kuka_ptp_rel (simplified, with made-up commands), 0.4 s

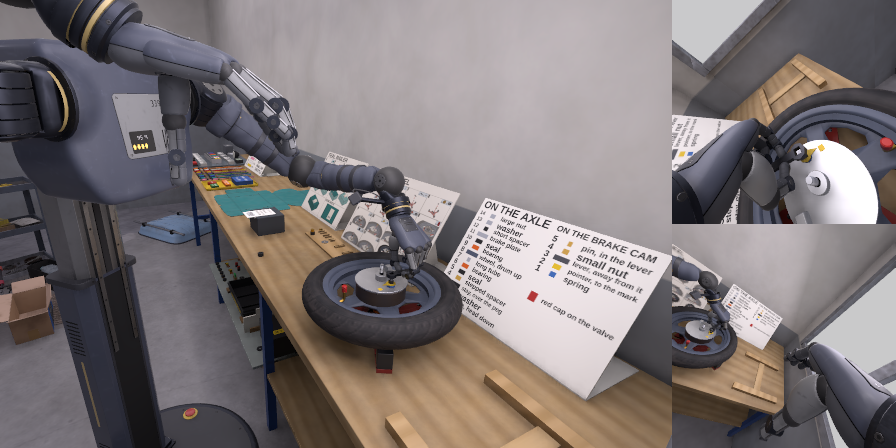R joints 87 79 -63 126 91 -59 15, 470 -241 459, 21 15 -97, 79 55 26, 96, tips 15 -11 124, 21 103 125, 4 105 126, -13 105 122, -28 103 103. L joints 42 34 -43 81 63 -61 -20, 610 179 137, -1 -1 -100, -70 72 0, 2, tips 17 -34 106, 18 -57 108, 6 -45 62, -10 -42 56, -22 -42 51. Torso joints 807. Base. Camera 694 -568 523, -29 89 -34, 95 32 2

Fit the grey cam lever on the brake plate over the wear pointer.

L: PTP_REL {A1 -0.51, A2 -0.49, A3 -0.20, A4 -1.19, A5 -0.13, A6 1.05, A7 -0.87}
L: GRIP(0.0)
